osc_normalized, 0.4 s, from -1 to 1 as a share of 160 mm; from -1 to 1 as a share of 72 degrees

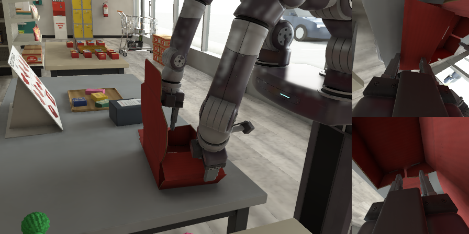R 456 -125 83, 12 0 -99, 99 -7 12, 46. L 402 160 80, -13 -53 -83, 2 -84 54, 54. Base. Camera 659 834 472, -23 -91 -34, -97 23 4

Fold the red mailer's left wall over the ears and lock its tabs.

[0.001, 0.002, 0.000, 0.000, 0.000, 0.000, 0.03, -0.065, -0.234, 0.039, 0.014, 0.005, 0.001, -0.14, 0.000, 0.000, 0.000]
